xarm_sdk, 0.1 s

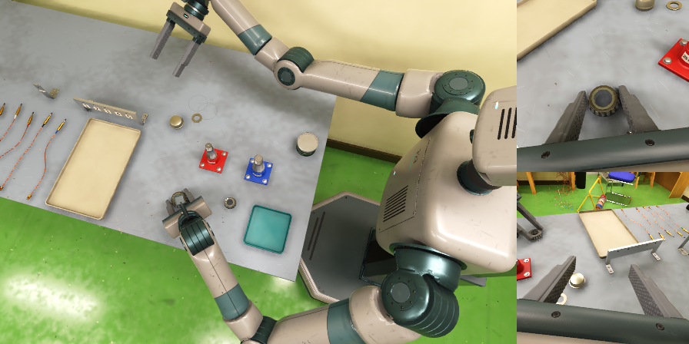R 866 -193 199, 32 79 -53, 93 -37 0, 91. L 707 157 18, 58 -41 -71, -57 -82 0, 55. Camera 370 320 1000, 12 -32 -94, -94 -34 0
right.set_servo_cartesian([865.6, -193.0, 199.3, -179.9, -58.0, 68.0])
right.set_gripper_position(604)
left.set_servo_cartesian([706.8, 157.2, 18.1, -179.9, -45.1, -35.0])
left.set_gripper_position(363)

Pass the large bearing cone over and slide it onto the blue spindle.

right.set_servo_cartesian([865.6, -193.6, 213.8, -179.9, -58.0, 68.0])
left.set_servo_cartesian([707.0, 157.1, 32.7, -180.0, -45.2, -35.0])
left.set_gripper_position(297)
